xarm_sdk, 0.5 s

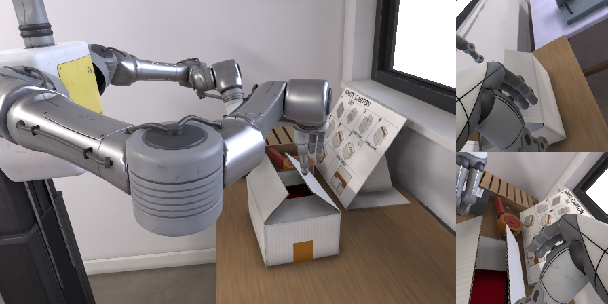R 639 -85 1021, 3 18 -98, 40 90 17, 73, tips 11 6 134, 25 95 135, 7 96 136, -11 96 131. L 489 62 993, -1 0 -100, -25 97 0, 52, tips 13 -19 134, 25 -85 136, 6 -88 135, -11 -89 131. Base. Camera 429 -822 1365, 3 92 -38, 99 -7 -9
right.set_servo_cartesian([639.2, -85.1, 1021.3, 169.9, -2.6, 156.5])
right.set_gripper_position(596)
right.move_thumb(11.4, 6.5, 133.7)
right.move_index(24.8, 95.1, 135.4)
right.move_middle(6.6, 95.5, 135.5)
right.move_ring(-11.1, 96.2, 131.5)
left.set_servo_cartesian([489.1, 62.2, 993.4, 179.9, -0.3, -165.5])
left.set_gripper_position(422)
left.move_thumb(13.4, -18.9, 133.7)
left.move_index(24.6, -85.4, 135.6)
left.move_middle(6.5, -87.9, 135.2)
left.move_ring(-11.5, -88.7, 131.3)
base.move(0.0, 0.0, 0.0)

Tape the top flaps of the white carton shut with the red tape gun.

right.set_servo_cartesian([602.0, -41.4, 1019.2, 175.7, -2.4, 124.7])
right.set_gripper_position(609)
right.move_thumb(11.2, 5.7, 133.7)
right.move_index(24.8, 95.5, 135.3)
right.move_middle(6.6, 96.0, 135.5)
right.move_ring(-11.1, 96.7, 131.4)
left.set_servo_cartesian([521.3, 162.4, 981.2, 178.8, -0.9, -145.2])
left.set_gripper_position(458)
left.move_thumb(13.0, -14.6, 133.9)
left.move_index(24.9, -87.2, 135.8)
left.move_middle(6.5, -87.0, 135.1)
left.move_ring(-11.5, -87.2, 131.2)
